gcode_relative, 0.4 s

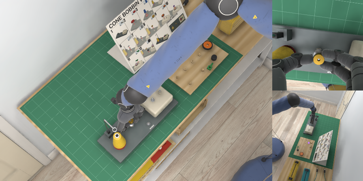R 866 28 910, 1 0 -100, -38 -92 -1, 16, tips 0 -21 158, 15 19 160, -15 17 160. Base. Camera 603 506 2366, 18 -39 -90, -95 -30 -6

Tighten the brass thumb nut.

G91 G1 X0.1 Y1.3 Z-0.1 A0.0 B0.1 C-5.9 S0.0
M100 (thumb) 0.0 4.8 -1.8
M100 (index) 0.0 -5.0 -1.7
M100 (middle) 0.0 -3.8 -2.0
